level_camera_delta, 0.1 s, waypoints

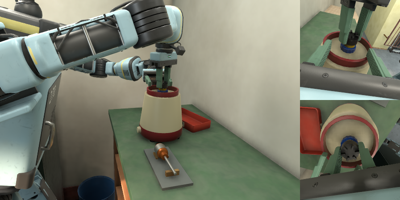R 56 186 803, 1 100 -1, -65 0 -76, 35. L 47 194 849, 18 14 -97, -98 0 -18, 76. Base. Camera 399, 1 30 95, 100 -3 0

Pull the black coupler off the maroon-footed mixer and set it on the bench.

R502491501502500501491 L500510500504500498500 B500500500
